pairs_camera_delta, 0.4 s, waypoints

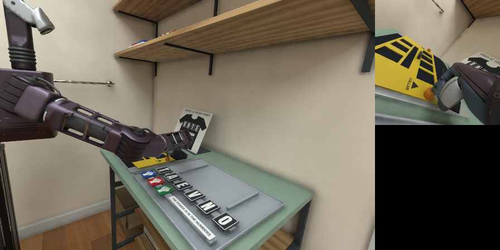R -99 153 905, -25 85 47, -28 -53 80, 0, tips 18 36 68, 15 36 103, 5 37 63, -8 34 55, -19 32 50. Camera 1186, 6 -98 -21

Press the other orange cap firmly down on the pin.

position x=-2 y=+14 z=+1 rotation rx=-0.2 ry=+0.0 rz=+0.0 thumb thumb_x=+0 thumb_y=+1 thumb_z=+0 index index_x=+0 index_y=+2 index_z=+0 middle middle_x=+0 middle_y=+0 middle_z=+0 ring ring_x=+0 ring_y=+0 ring_z=+0 little little_x=+0 little_y=+0 little_z=+1
